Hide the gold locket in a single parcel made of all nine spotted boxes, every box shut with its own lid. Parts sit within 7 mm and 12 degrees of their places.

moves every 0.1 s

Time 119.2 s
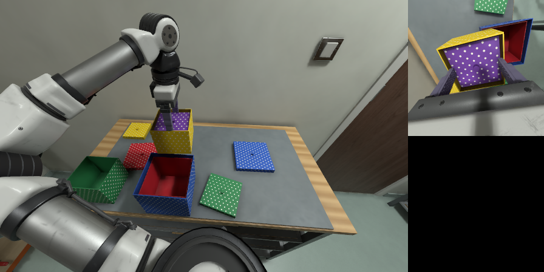C544 R473571343498600500498500400092e423543275

R442499485499502500500e488499457
R442499485e491499460
R443499485500502500500e495496461
R443500485500502500500e496499464
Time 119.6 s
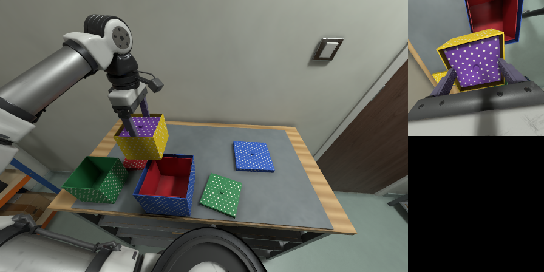C544 R450571337498600500495500400092e419543258

R442500484e496505471
R443503484499502500500e498503473
R443507485e500499474
R444510486e499502478
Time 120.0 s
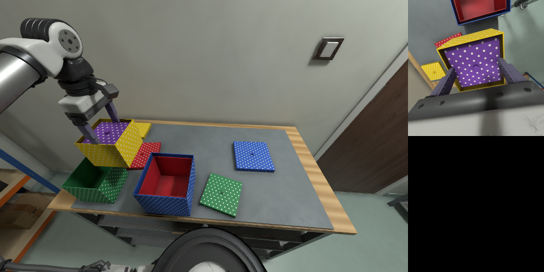C544 R426572331499600500493500400092e418544246

R445513486
R448517487500501500500
R453520488e498509488
R466521491e501500489
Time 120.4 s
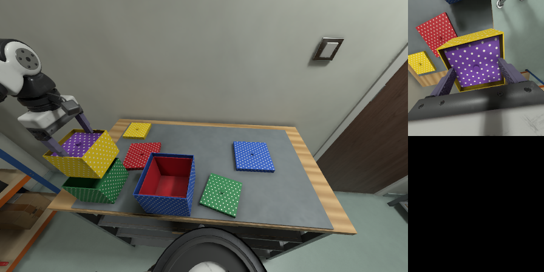C544 R404580326499600500492500400092e417548240

R479518494e501499493
R492511498e500501497
hold
hold
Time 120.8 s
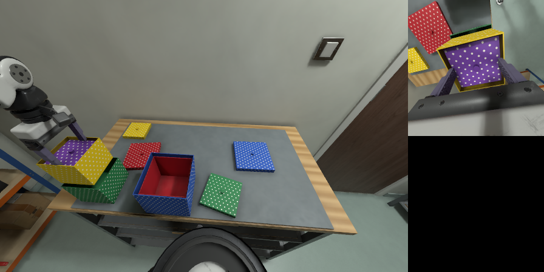C544 R398585324498600500492500400092e417548238

hold
R502503501
R503508502
R503515502
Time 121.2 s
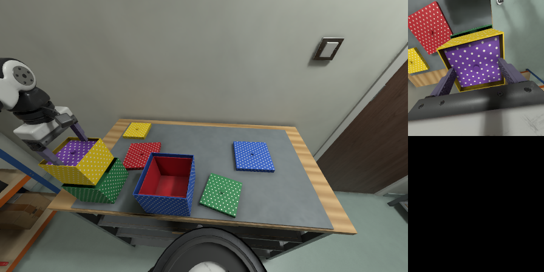C544 R399586325498600500492500400092e417549238

R502520501
R501527500
R500532500
R500535500
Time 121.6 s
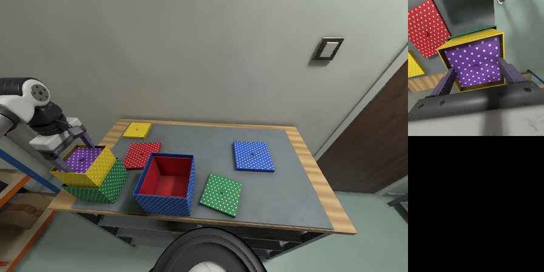C544 R399597325498600500492500400092e415554237

R500535500
R501533500
R501531500
R500525500
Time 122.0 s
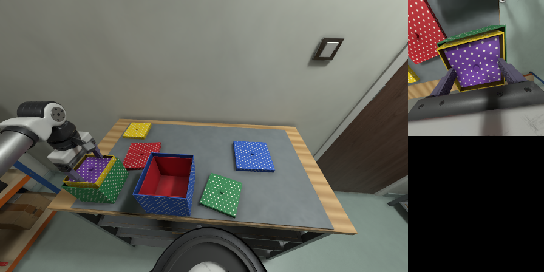C544 R399611325498600500492500400092e414561236

R500519500
R500511500
R501505500500500500490
hold
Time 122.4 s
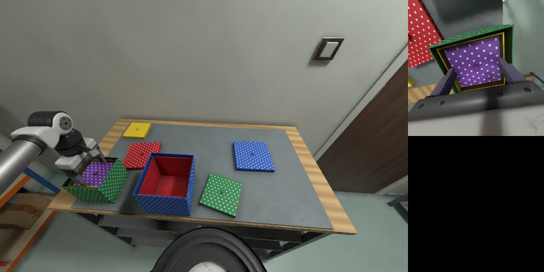C544 R399617325498600500492500400092e413564236

hold
R500499500500500500497
hold
hold
